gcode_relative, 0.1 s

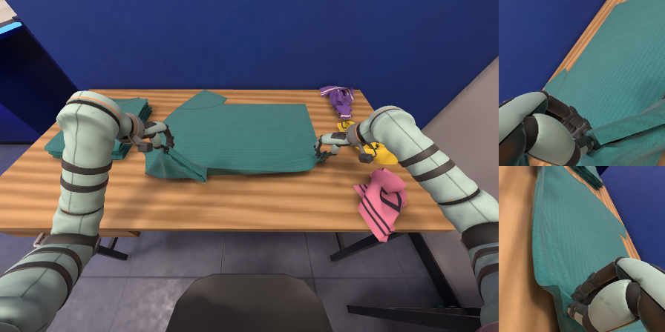R 521 -243 896, 0 0 -100, 63 78 0, 0, tips 15 37 102, 18 49 106, 6 48 105. L 488 237 968, -1 0 -100, -97 26 1, 0, tips 14 -39 101, 19 -47 105, 7 -46 104. Base. Head 0 45. Camera 148 0 1343, 60 0 -80, 0 -100 0

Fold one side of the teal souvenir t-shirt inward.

T1 G91 G1 X4.7 Y-0.8 Z1.5 A0.1 B0.2 C0.6 S0.0
T2 G91 G1 X13.5 Y0.9 Z2.7
